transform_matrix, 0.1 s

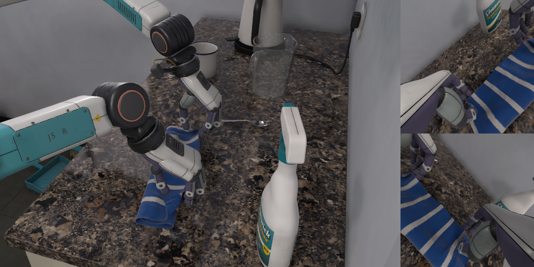R 661 33 50, -11 0 -99, 96 25 -11, 27, tips 15 27 122, 21 69 123, 4 68 123, -13 69 119, -27 70 108. L 650 241 47, -23 -2 -97, -97 10 23, 26, tips 15 -27 122, 21 -68 123, 4 -68 123, -13 -68 120, -27 -70 108. Camera 815 -491 574, -17 79 -59, 98 21 1
right matrix: -0.249 0.962 -0.114 0.661 0.968 0.250 0.000 0.033 0.028 -0.111 -0.993 0.050; gripper: 0.027; thumb: 0.015 0.027 0.122; index: 0.021 0.069 0.123; middle: 0.004 0.068 0.123; ring: -0.013 0.069 0.119; little: -0.027 0.070 0.108
left matrix: -0.087 -0.969 -0.230 0.650 -0.995 0.095 -0.023 0.241 0.045 0.227 -0.973 0.047; gripper: 0.026; thumb: 0.015 -0.027 0.122; index: 0.021 -0.068 0.123; middle: 0.004 -0.068 0.123; ring: -0.013 -0.068 0.120; little: -0.027 -0.070 0.108

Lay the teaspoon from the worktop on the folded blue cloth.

right matrix: -0.250 0.968 -0.004 0.648 0.968 0.250 0.013 0.040 0.014 -0.001 -1.000 0.057; thumb: 0.015 0.026 0.122; middle: 0.004 0.069 0.123; little: -0.028 0.071 0.108
left matrix: -0.092 -0.992 -0.089 0.640 -0.995 0.094 -0.018 0.232 0.026 0.087 -0.996 0.056; gripper: 0.027; thumb: 0.015 -0.026 0.122; middle: 0.004 -0.069 0.123; little: -0.028 -0.071 0.108
